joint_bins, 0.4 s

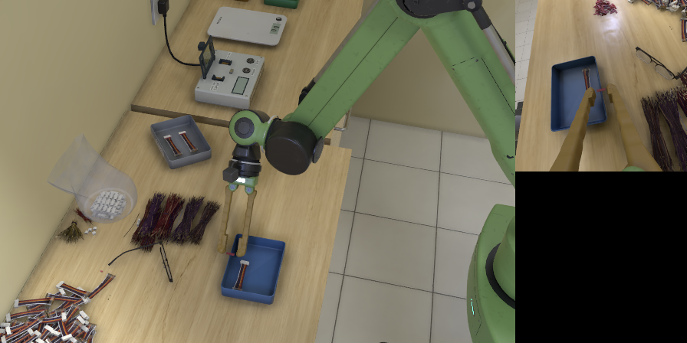R joints 13 41 154 37 97 -101, 654 18 40, 0 61 -79, 100 0 0, 23. Torso joints 189. Camera 427 957 1189, 14 -71 -69, -97 -22 3

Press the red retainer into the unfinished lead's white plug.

144 152 141 180 150 127 62 128
